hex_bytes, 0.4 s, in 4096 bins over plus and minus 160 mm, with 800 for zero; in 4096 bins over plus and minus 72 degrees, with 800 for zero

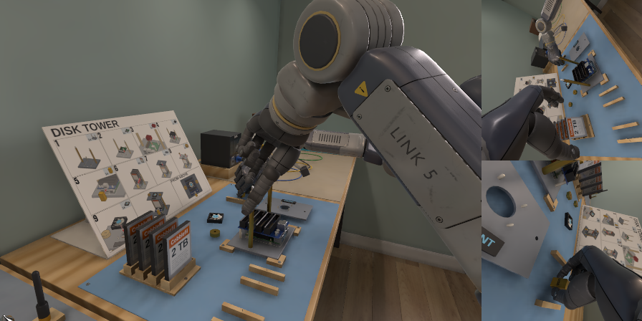R 15 344 833, -44 82 37, -64 0 -77, 7, tips 15 30 125, 16 60 126, 6 44 74, -10 40 66, -21 39 60. L 21 154 379, -46 89 6, -13 0 -99, 82, tips 15 2 124, 24 -95 125, 6 -95 125, -10 -40 66, -21 -40 59. Base. Camera 362, 1 27 96, 100 -2 0

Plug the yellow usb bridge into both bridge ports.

800800800800800800FFF81A8D97B681F7417A78007FF7E08018017E08088017ED800800800800800800251800800800800800800800800800800800800800800800800800800
